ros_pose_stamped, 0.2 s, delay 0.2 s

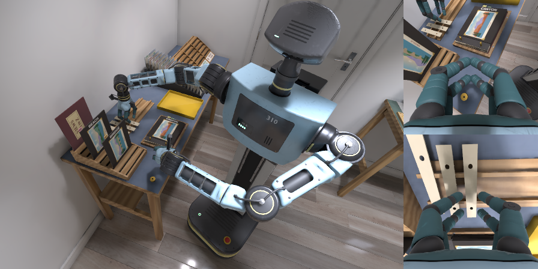R 230 -653 855, 0 1 -100, -92 -38 0, 25, tips 19 -21 131, 19 21 131, -19 21 131, -19 -21 131. L 292 -294 939, -36 -66 -66, -75 62 -23, 0, tips 19 6 130, 19 -7 131, -19 -6 130, -19 7 130. Base. Camera 638 140 1667, -56 -39 -73, -66 74 11
right_pose: {position: {x: 0.2300, y: -0.6532, z: 0.8554}, orientation: {x: -0.831, y: 0.556, z: 0.003, w: 0.003}}
right_gripper: {position: 0.0252}
right_thumb: {thumb_x: 0.0185, thumb_y: -0.0208, thumb_z: 0.1309}
right_index: {index_x: 0.0186, index_y: 0.0206, index_z: 0.1308}
right_middle: {middle_x: -0.0186, middle_y: 0.0208, middle_z: 0.1312}
right_ring: {ring_x: -0.0186, ring_y: -0.0210, ring_z: 0.1311}
left_pose: {position: {x: 0.2925, y: -0.2938, z: 0.9390}, orientation: {x: 0.343, y: -0.843, z: 0.264, w: 0.319}}
left_gripper: {position: 0.0000}
left_thumb: {thumb_x: 0.0186, thumb_y: 0.0057, thumb_z: 0.1302}
left_index: {index_x: 0.0186, index_y: -0.0073, index_z: 0.1307}
left_middle: {middle_x: -0.0186, middle_y: -0.0061, middle_z: 0.1301}
left_ring: {ring_x: -0.0186, ring_y: 0.0071, ring_z: 0.1304}
base: {forward: 0.0000, left: 0.0000, turn_left: 0.000}

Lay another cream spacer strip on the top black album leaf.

right_pose: {position: {x: 0.2359, y: -0.6702, z: 0.8359}, orientation: {x: -0.836, y: 0.549, z: -0.002, w: -0.001}}
right_gripper: {position: 0.0258}
right_thumb: {thumb_x: 0.0185, thumb_y: -0.0209, thumb_z: 0.1309}
right_index: {index_x: 0.0186, index_y: 0.0213, index_z: 0.1306}
right_middle: {middle_x: -0.0186, middle_y: 0.0209, middle_z: 0.1312}
right_ring: {ring_x: -0.0186, ring_y: -0.0207, ring_z: 0.1310}
left_thumb: {thumb_x: 0.0186, thumb_y: 0.0043, thumb_z: 0.1300}
left_index: {index_x: 0.0186, index_y: -0.0036, index_z: 0.1294}
left_middle: {middle_x: -0.0186, middle_y: -0.0023, middle_z: 0.1288}
left_ring: {ring_x: -0.0186, ring_y: 0.0033, ring_z: 0.1289}
base: {forward: -0.0001, left: -0.0001, turn_left: 0.000}
